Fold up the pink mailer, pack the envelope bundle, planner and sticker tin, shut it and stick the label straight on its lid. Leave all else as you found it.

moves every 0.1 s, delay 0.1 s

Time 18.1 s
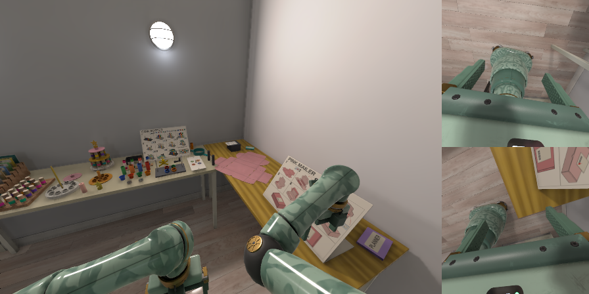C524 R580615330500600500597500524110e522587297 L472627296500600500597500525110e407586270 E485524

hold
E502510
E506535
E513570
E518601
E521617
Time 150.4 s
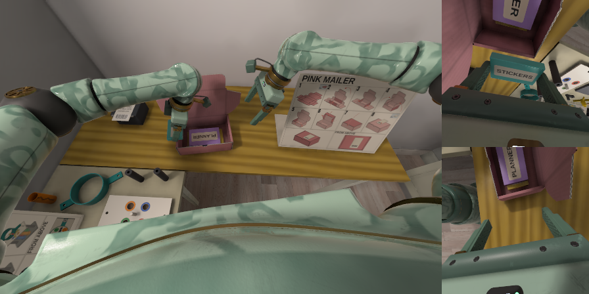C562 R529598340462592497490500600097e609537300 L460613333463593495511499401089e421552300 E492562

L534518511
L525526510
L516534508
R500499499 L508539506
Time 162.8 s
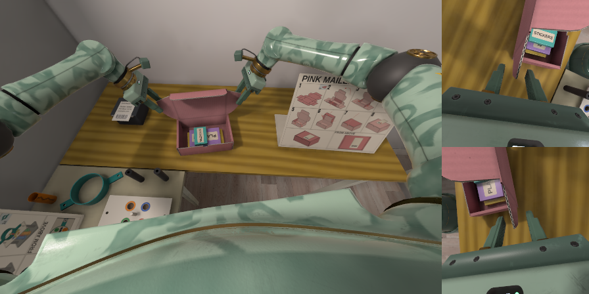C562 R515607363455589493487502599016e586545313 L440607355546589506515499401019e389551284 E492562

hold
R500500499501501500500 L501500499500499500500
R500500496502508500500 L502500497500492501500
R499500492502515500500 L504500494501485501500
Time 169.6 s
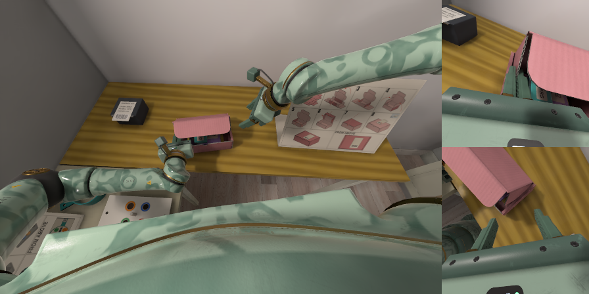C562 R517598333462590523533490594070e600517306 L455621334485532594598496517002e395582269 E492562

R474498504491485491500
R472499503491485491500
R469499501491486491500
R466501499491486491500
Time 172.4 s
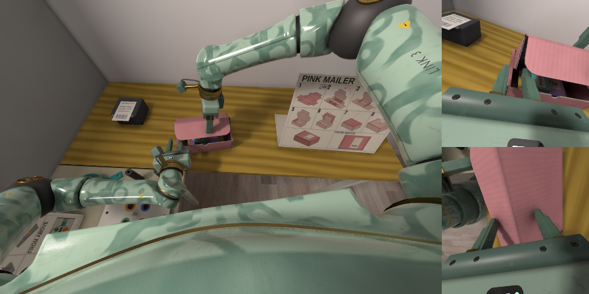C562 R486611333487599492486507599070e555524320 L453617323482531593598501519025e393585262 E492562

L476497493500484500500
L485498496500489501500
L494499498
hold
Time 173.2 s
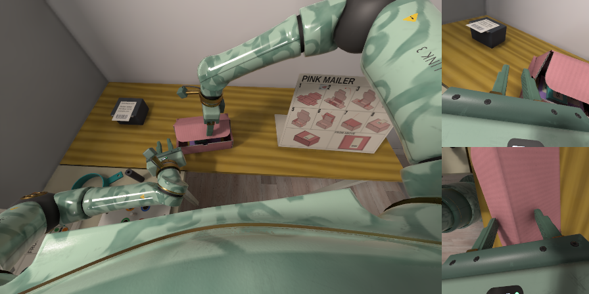C562 R486613333486599500486498599060e555522319 L443612320465536587593502536025e391586257 E492562

R498505508511500502500 L479479500487505505500e477477502
R500509503512500502500 L479488502489508509500
R502514494513500502500e497503500 L480492503491511512500
R502517492514500501500e502515502 L481495504492512513500
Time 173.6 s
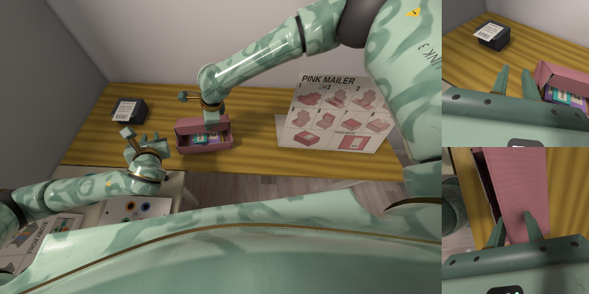C562 R486615335484597517486481597034e554521319 L435604321469548582595516526025e381575258 E492562

R502518492513500502500e500519502 L481496505493512513500
R502519493511500502500 L482498506494512514500
R502518494510500501500 L482498506496512513500
R501513495 L488500504497508508500
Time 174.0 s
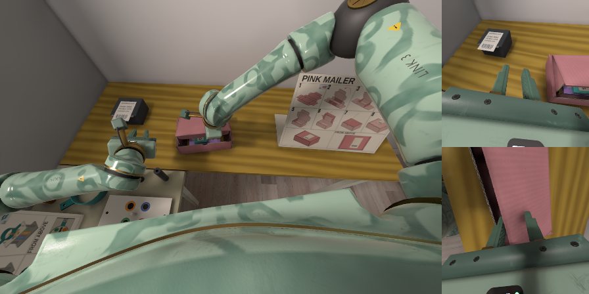C562 R486622333481592535487462592034e553528320 L427602323474550583593537507025e372564256 E492562

R501506497501500500500
hold
hold
R502505487493500499535 L492501505499505506500
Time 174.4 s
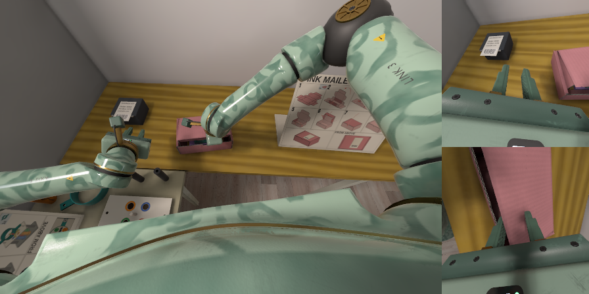C562 R486624332481590540487458590035e553529320 L425602324476550583591541502025e371562255 E492562

R504507478487500498500 L485503510498511511500
R503508480485500498500 L481505513497514514500
R501507492487500498500 L481506514497514514500
R501509496489500499500 L482508515497514514500
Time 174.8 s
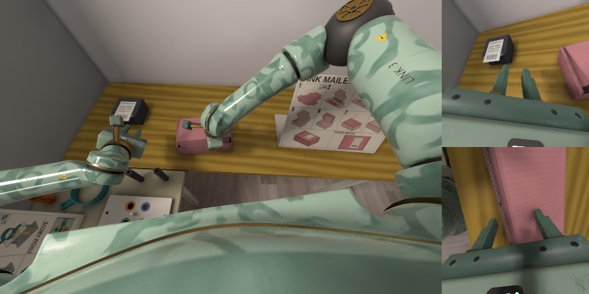C562 R487626326483595526486471595070e553529320 L419604328481549585583555487025e367555252 E492562

R501511498490500499500e503512500 L482509516497514513500
R500512500492500499500e504517500 L481509515497513513500
R500512501494500499500e504517500 L480509514497513514500
R501508501 L480510512497514514500
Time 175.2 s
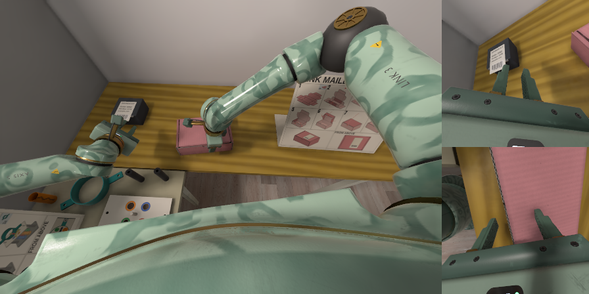C562 R487630326484598514486484598070e555535320 L412608335487550586567569470025e365550250 E492562

L479510512497514514500
L479510511497514514500
L479511511497513513500e498490499
L478512510497513513500
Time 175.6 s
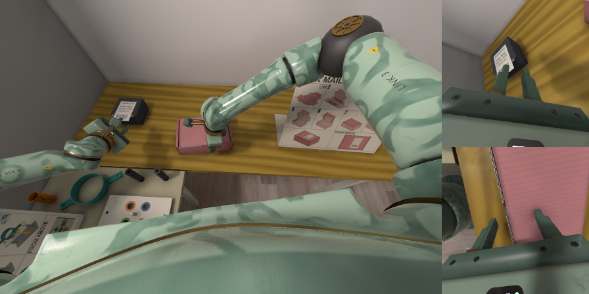C562 R487631326484598513486485598070e555535320 L403612340494551586544579456025e364546248 E492562

L478513510497513514500
L477514509497514514500
L477514510497514514500
L476515509497513514500
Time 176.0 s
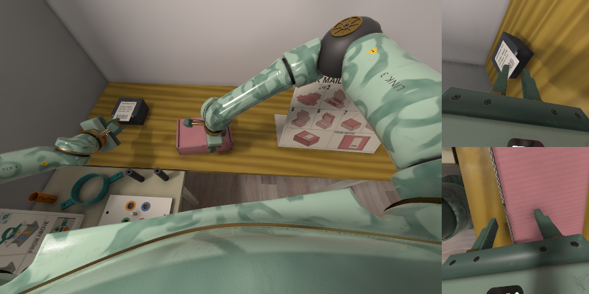C562 R487631326484598513486485598070e555535320 L393618344500554584518583447025e364545249 E492562

L478515507497512513500
L486509504498508508500
hold
L499500500
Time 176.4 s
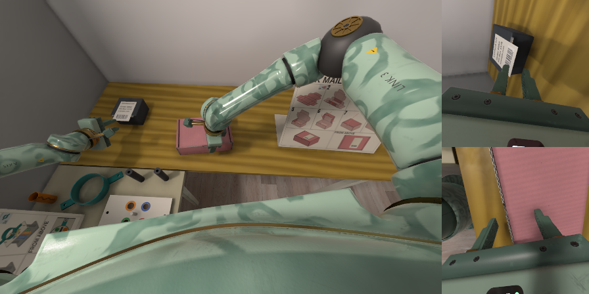C562 R487631326484598513486485598070e555535320 L386623347504557582497582443025e364545250 E492562

L500500500
R501501500498501500460 L500501502
R501491500 L501504507
R503481501 L500506513
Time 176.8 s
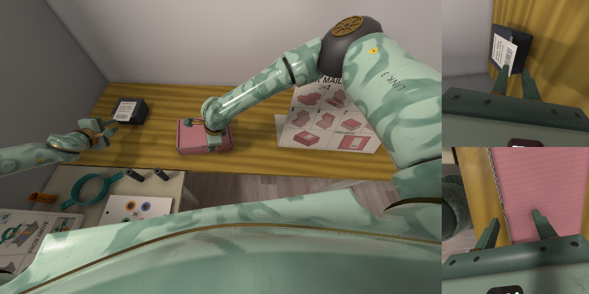C562 R487630326484598513486485598042e555534320 L386624348504557582498582443025e365545251 E492562

R513480513496500501500 L501506516500501500500
R525484528494499503500 L501505517
R533487536492499505500 L501504518499501501500
R535488536492500505500 L502503517
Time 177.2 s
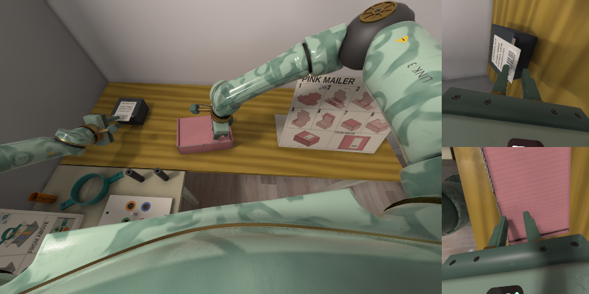C562 R496623335481598506486492599030e567531319 L386626355505557582497582443025e367548257 E492562

R534488536493500505500 L500501510
R530489533494499504500 L500500503
R520493521496499502500
hold
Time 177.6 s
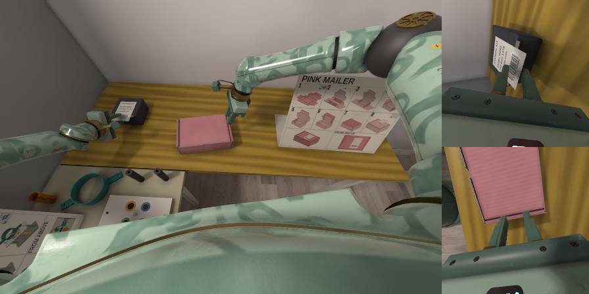C562 R508619348475597497486500599030e578534317 L386627358505558581497582442025e369548260 E492562

R501499500500500500500
hold
hold
hold
L500500499500500500475
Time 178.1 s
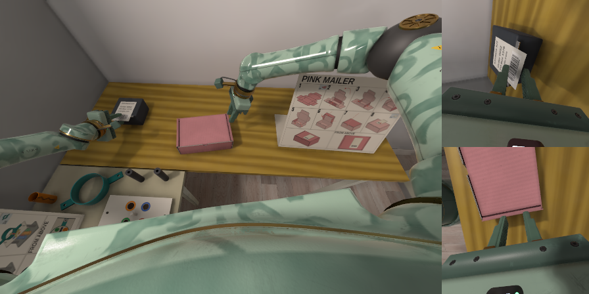C562 R508619348475597497486500599030e578534317 L386627358505558581497582442025e369548260 E492562

hold
hold
hold
hold
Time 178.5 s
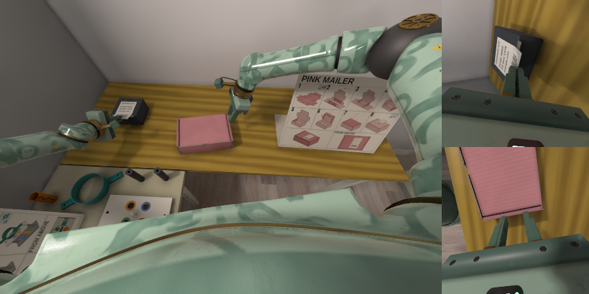C562 R508618348475597497486499599030e578534318 L386625358505556582496583444002e368548260 E492562

hold
L500503499
L499497497
L499493494
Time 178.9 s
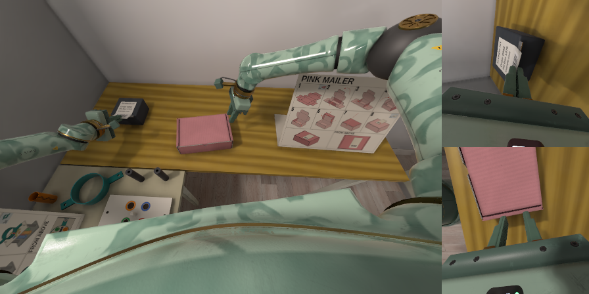C562 R508619348475597497486500599030e578534317 L386624358504556583496583444001e368547259 E492562

L500490490
L500476490499499500500
L501459496500498500500
L507455499499498500500
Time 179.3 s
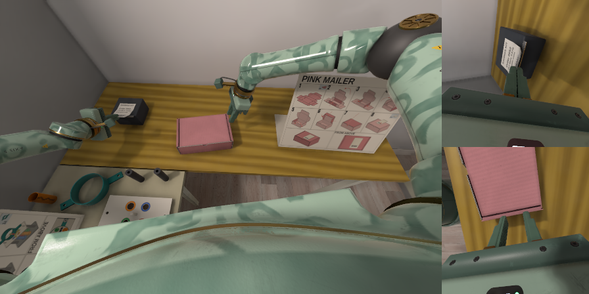C562 R508618348475597497486500599030e579534317 L386617355504557582497582443000e365539256 E492562

L515462498499498500500e496480493
L527474496500498500500e498495496
L538485493500497500500e501503503
L547493492500497500500
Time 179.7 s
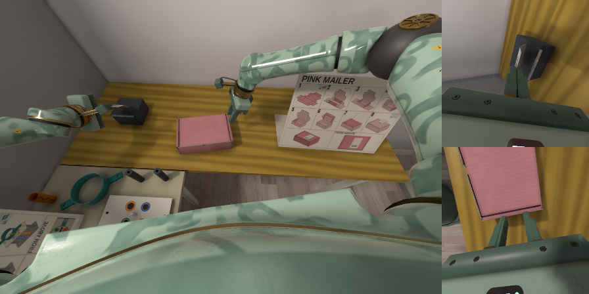C562 R508618348475597497486500599030e579534317 L394603354501557582499582443000e364534255 E492562

L553499491500497500500
L557502490500497500500
L558502490500497500500
L557502490500497500500e523512537
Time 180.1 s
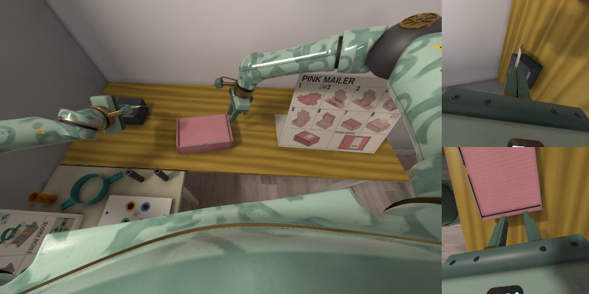C562 R508618348475597497486500599030e578534317 L416602349497558582502582442000e370538265 E492562

L557502490500497500500e528513539
L557502490500496500500e532516539
L557502490500496500500e537520538
L557502489500497500500e542523535
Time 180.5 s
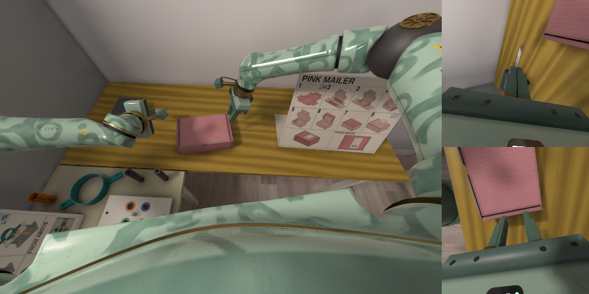C562 R508618348475597497486500599030e578534317 L440603345493558581505582442000e383545281 E492562

L557502490501497501500e545524532
L557502490e548524528
L558502490500499500500e551523524
L558502490500499500500e552522519
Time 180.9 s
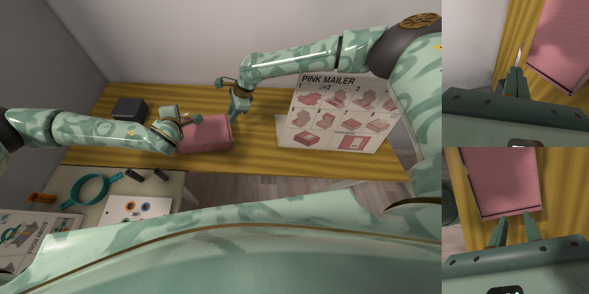C562 R508618348475597497486500599030e578534317 L464604341490558581507582443000e403555292 E492562

L557501490e554521515
L545501491
L523500495
hold
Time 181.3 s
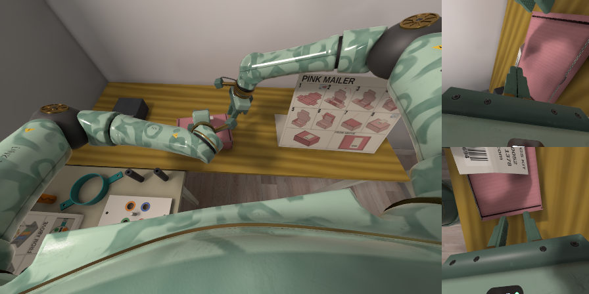C562 R508618348475597497486500599030e578534317 L484605337489558581507582443000e419561296 E492562

hold
hold
hold
L500510500
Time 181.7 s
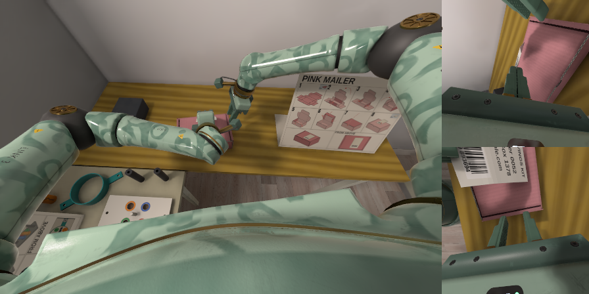C562 R508618348475597497486500599030e578534317 L485605337489558581507582443000e420561296 E492562

L500520500
L500524499
L501523497
L501523493e504508497
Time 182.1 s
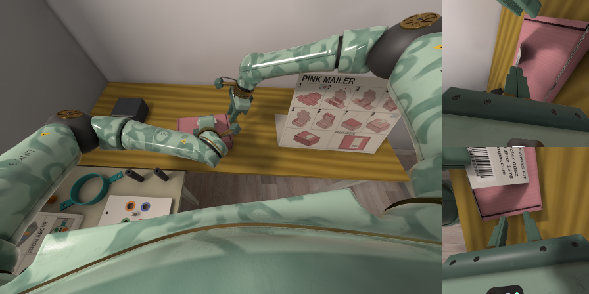C562 R508618348475597497486500599030e578534317 L485613337489557581507582443000e421565295 E492562

L501523490
L501522489
L501521490
L501513494
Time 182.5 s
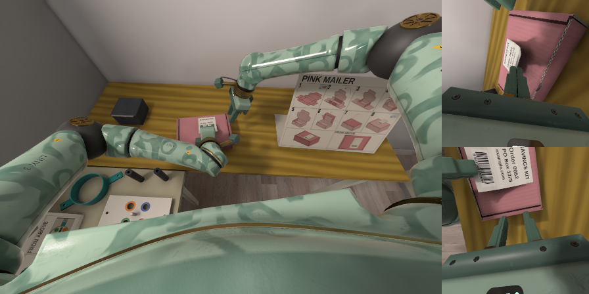C562 R508618348475597497486500599030e578534317 L485622333489557581507582443000e423570293 E492562

hold
hold
hold
R478502499
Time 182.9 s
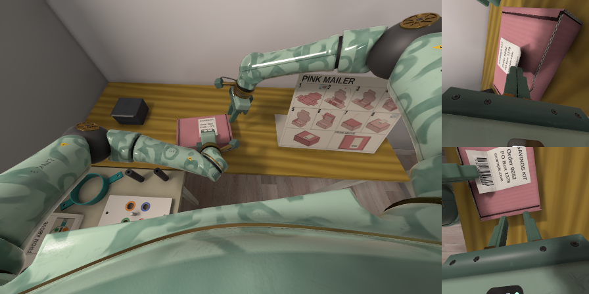C562 R508618348475597497486500599030e578534317 L485625332489557581507582443000e423571292 E492562

R456505498500501500500
R447507497e453507507
R453508497e457507504
R466512498e467511501
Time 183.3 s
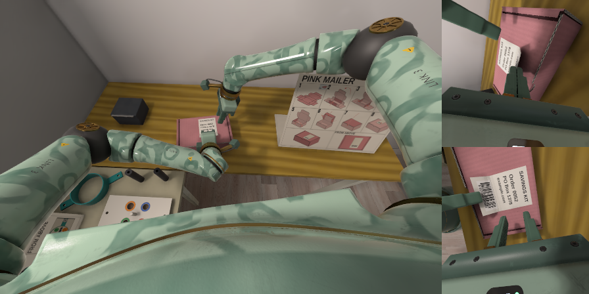C562 R492621347475597496487500599030e562537320 L486625332489557581507582443000e423571292 E492562

R478518498e477515499
R489520499500501501500e486515498
R495519499
R499511500
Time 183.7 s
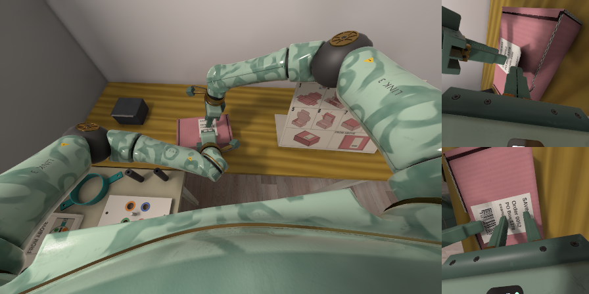C562 R484628347475597496488500599030e555543319 L486625332489557581507582443000e423571292 E492562

hold
hold
L500501500500501500515
hold
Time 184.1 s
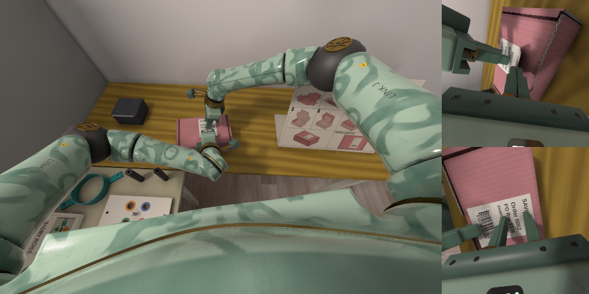C562 R483629347474597497488499599030e555543319 L485625333489557581507582443005e423571293 E492562

hold
hold
L500497496
L501495488
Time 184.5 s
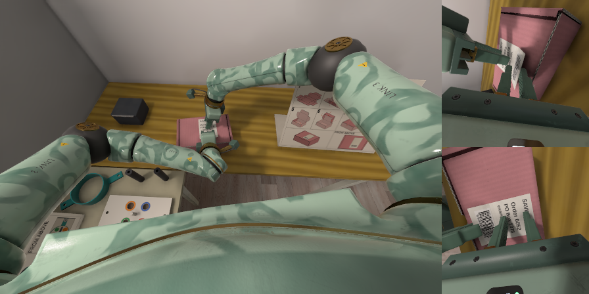C562 R483629348474597497488499599030e555543319 L485625333490557582507582444015e423571293 E492562

L502494482
L502494480e500509495
L498493482e497507495
L492493486e492505495
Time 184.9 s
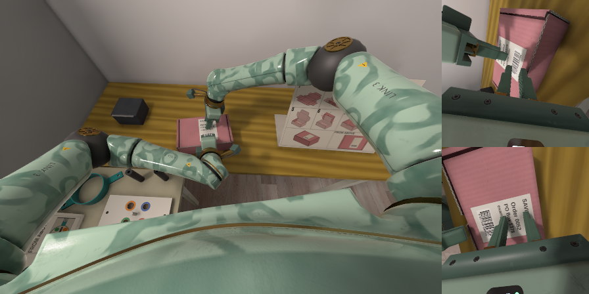C562 R483629348474597498488499599030e555543320 L486622325490557582507582443015e422574290 E492562

R500501498 L481492490e481499495
R500494495 L468488494e469492495
R501489489 L458485495e459485493
R502489483 L454484493e455480491
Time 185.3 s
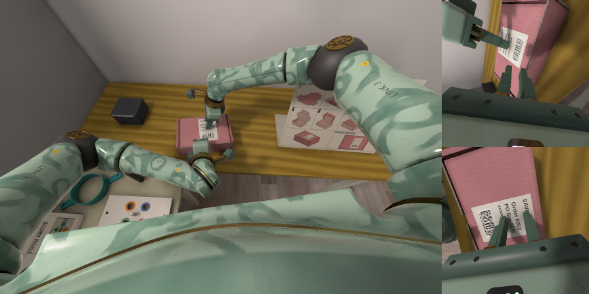C562 R483627346474597497488500599030e556540319 L476618321490557582507582443015e410571287 E492562

R503494479 L453483493e455476488
R503501477 L453484493e455473485
R503507481 L463487495499499500500e465477487
R502514487 L481494497
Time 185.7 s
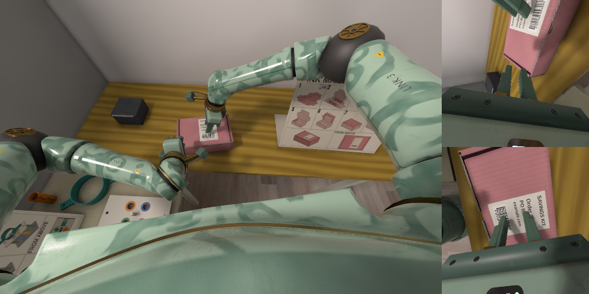C562 R484626338474597497488500599030e559538320 L457612318491557582507582443015e392561283 E492562

R502514493 L495499499
hold
R501505498
hold
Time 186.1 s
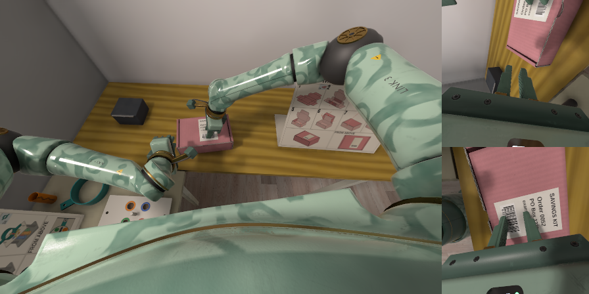C562 R485629336474596498488499599030e559539320 L455611318490558581507582443015e391560282 E492562

hold
R503485498499500499540 L486495503497500500540
R506466499499500499540 L472489505493500499540
R513456502500500500540 L465485506491500499540
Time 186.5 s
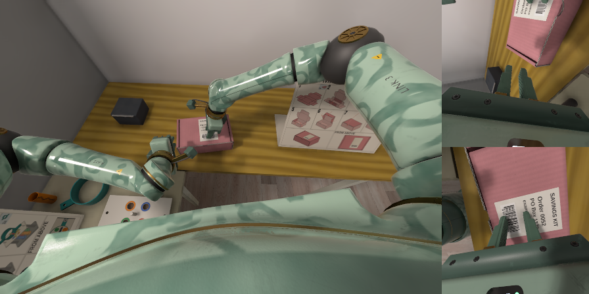C562 R485625335475597497488499599047e561534320 L451609319490560579507580441029e385554280 E492562

R522463502499500500517 L466486505491500499535e469462479
R535472504 L467486506491500499500e470463475
R544479506 L467486506491500499500e473467472
R550483506e546487488 L466486505491500499500
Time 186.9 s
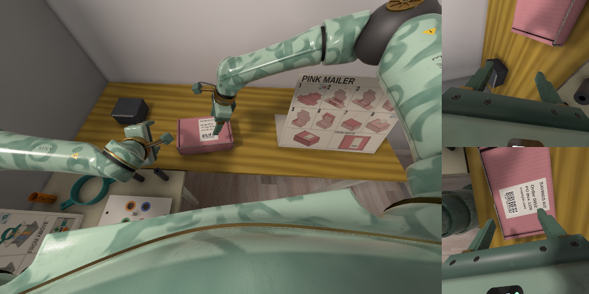C562 R496611336474597497488500599080e575526318 L437604322491570571508572431080e373539270 E492562

R548485506e543489486 L468487504492500499500
R531491504e527494490 L480491503495499499500
R513497501e510498496
L499500501499500500500
